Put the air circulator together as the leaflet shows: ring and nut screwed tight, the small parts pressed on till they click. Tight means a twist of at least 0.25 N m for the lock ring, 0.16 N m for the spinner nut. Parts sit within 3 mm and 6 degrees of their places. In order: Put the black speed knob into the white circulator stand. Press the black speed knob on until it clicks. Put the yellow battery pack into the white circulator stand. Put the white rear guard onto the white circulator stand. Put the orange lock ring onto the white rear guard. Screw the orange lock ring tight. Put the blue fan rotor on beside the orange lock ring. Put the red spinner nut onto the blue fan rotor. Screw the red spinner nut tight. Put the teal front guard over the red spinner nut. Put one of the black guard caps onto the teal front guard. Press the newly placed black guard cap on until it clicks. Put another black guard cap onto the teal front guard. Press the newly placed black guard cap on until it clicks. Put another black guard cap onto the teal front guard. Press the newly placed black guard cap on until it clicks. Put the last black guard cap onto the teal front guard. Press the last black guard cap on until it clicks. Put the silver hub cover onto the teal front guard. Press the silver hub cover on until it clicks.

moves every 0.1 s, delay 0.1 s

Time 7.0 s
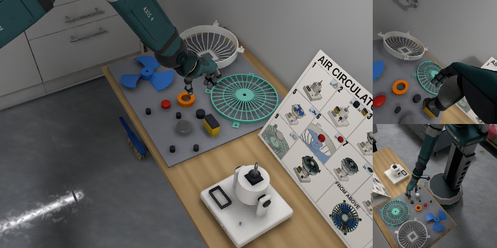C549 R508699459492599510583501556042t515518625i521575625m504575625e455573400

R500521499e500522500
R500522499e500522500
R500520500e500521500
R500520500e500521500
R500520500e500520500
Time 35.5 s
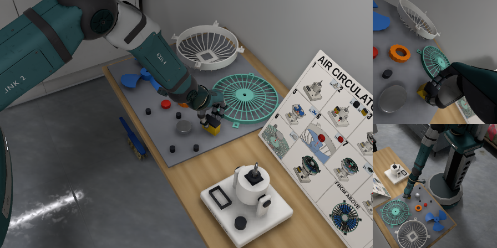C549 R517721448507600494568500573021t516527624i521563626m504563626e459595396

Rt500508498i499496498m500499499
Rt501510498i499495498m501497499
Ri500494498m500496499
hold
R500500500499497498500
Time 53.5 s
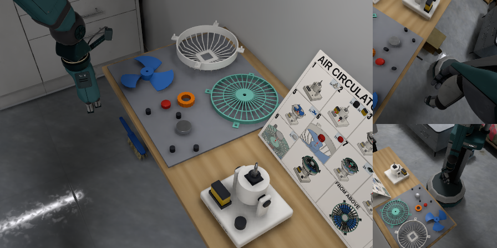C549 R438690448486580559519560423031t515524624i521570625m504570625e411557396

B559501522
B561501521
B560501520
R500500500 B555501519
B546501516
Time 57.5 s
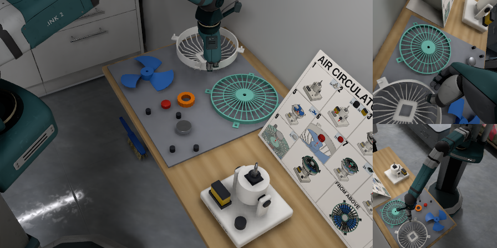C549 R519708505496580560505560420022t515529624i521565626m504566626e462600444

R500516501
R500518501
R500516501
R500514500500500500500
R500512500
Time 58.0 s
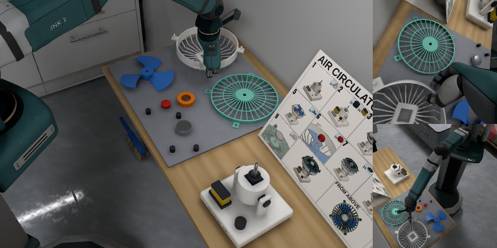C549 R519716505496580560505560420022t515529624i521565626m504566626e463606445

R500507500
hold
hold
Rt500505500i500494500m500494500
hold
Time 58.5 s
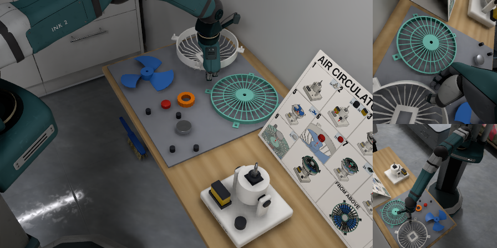C549 R519718505496580560505560420021t515529624i521565626m504566626e463609446

Rt500505500i500494500m500494500
Rt500505500i500494500m500494500
Rt500505500i500494500m500494500
Rt500503500i500493499m500498499
Rt500504498i500497498m500498498
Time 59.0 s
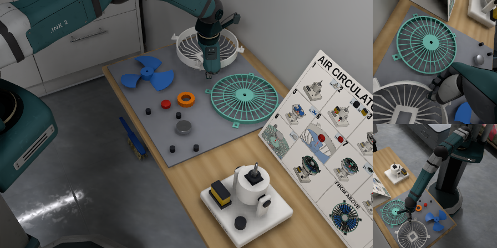C549 R519718505496580560505560420008t515534625i521557626m504558627e463609446

Rt500506497i500497498
hold
hold
Rt500505499
hold
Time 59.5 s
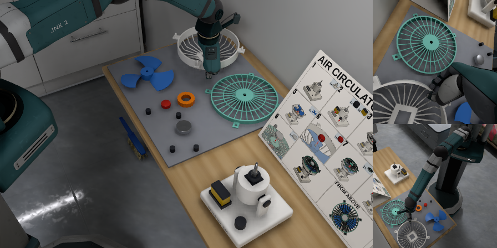C549 R519718505496580560505560420007t515535624i521556625m504558625e463609446

hold
R500491500
R500481500
R500475500
R500477499
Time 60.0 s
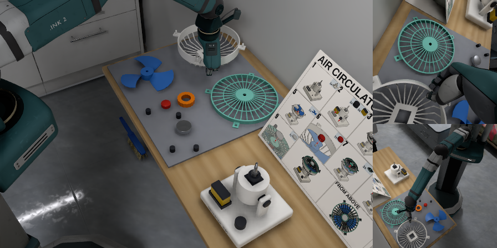C549 R519715505496580560505560420007t515535624i521556625m504558625e463606445

R501486500
R500495500
hold
hold
hold
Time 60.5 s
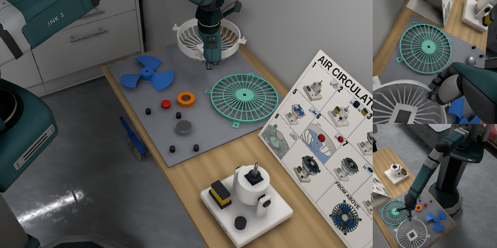C549 R519709505496580560505560420007t515535624i521556625m504558625e462601445

hold
hold
R504496491500496500500
R509492481500492500500
R514487469501488500500
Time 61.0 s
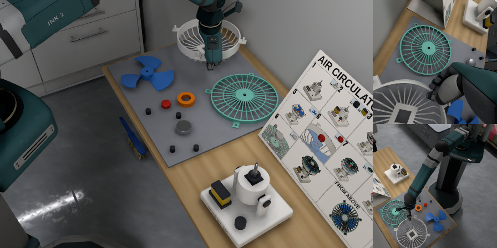C549 R519708504495580560507560420007t515535624i521556625m504558625e462600444

R517484461500485500500
R518482458500484500500
R518482458500483500500
R518482458500483500500
R518483458500484501500
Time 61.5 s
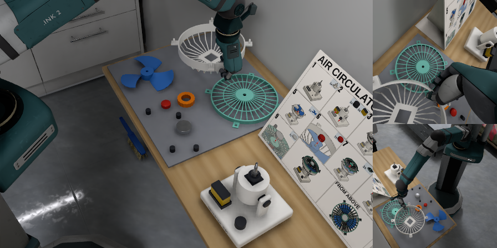C549 R528699481477580556530560426007t515535624i521556625m504558625e467590433

R518483458500484501500
R518483459500483500500
R518483459500483500500
R518482459500484500500
R518483459500484501500
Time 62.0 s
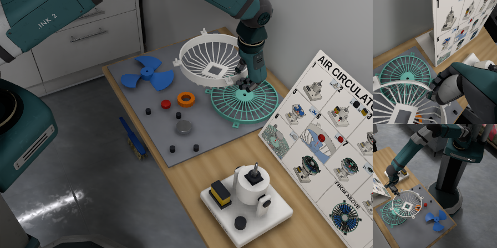C549 R537690459461580546551560438007t515535624i521556625m504558625e472583420

R518483460500483501500
R517483460500483500500
R517483460500483500500
R517483460500483501500
R517483460500483501500
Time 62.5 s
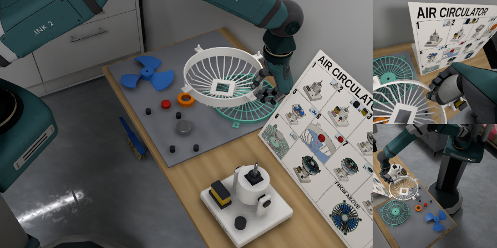C549 R546681436448580532567561457007t515535624i521556625m504558625e475581408

R517483459500483500500t501506498
R517483459500482500500
R516483460500482501500
R517484460500482501500
R517487460500481501500
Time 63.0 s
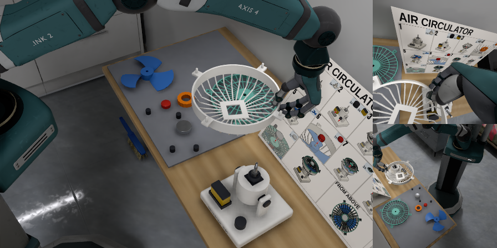C549 R554672414440579514577561481007t516535624i521556625m504558625e479584398

R516490460501481500500
R516495460501481500500
R515501462501482501500
R511508470500486501500
R507512481500491500500
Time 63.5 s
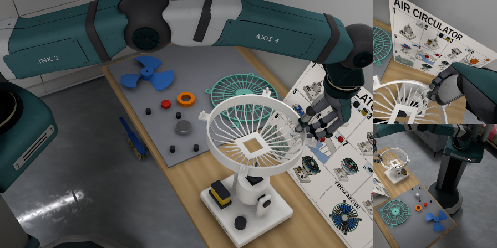C549 R563669392439579494578561508006t516535624i521556625m504558625e484596389

R503508491500496500500
hold
R500501500
hold
hold
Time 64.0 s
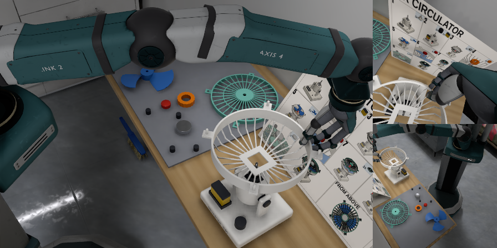C549 R564672388439579490578561513007t516535624i521556625m504558625e486602386

hold
R499499500
hold
hold
hold
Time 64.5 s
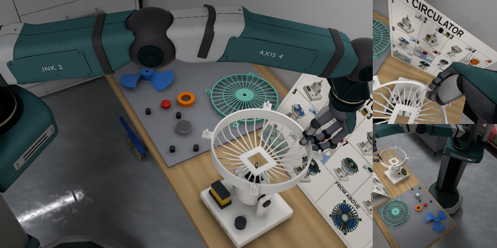C549 R564672388439579491578561513007t516535624i521556625m504558625e486602386

R500499501500499501500
hold
R499500500
hold
hold
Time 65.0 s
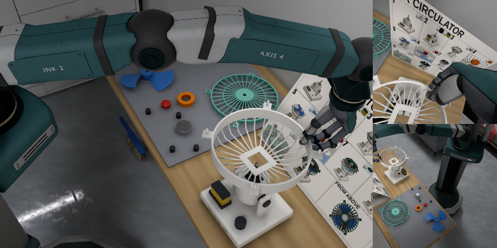C549 R564672388439579490577562513007t516535624i521556625m504558625e486603386

R499506501500500499500
R498514502500500498500
R498520502
R499524501
R500522500
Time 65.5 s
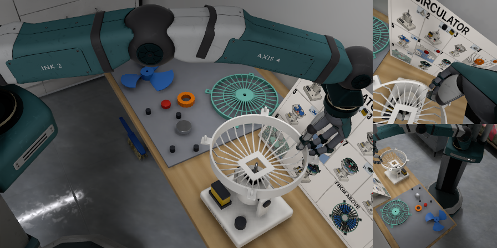C549 R564679389441580490579560513006t516535624i521556625m504558625e485601387

R500517500
R499512500
R499509500
R500505500
hold
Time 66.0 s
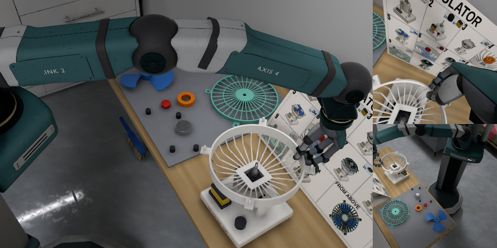C549 R564687389441580490579560513007t516535624i521556625m504558625e486606387

hold
hold
R500500500500500500500
hold
hold
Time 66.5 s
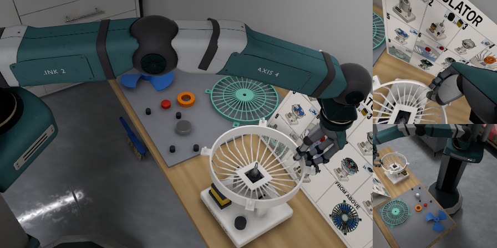C549 R564687389441580490579560513007t516535624i521556625m504558625e486606387

hold
hold
hold
R499501500t499505499
R499503500
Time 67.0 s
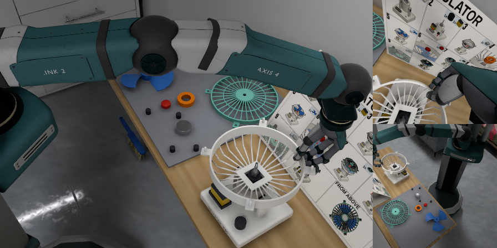C549 R564687389441580490579560513007t516535624i521556625m504558625e486606387

R499504500500500500500
R499504500
R500502500
R500501500
hold
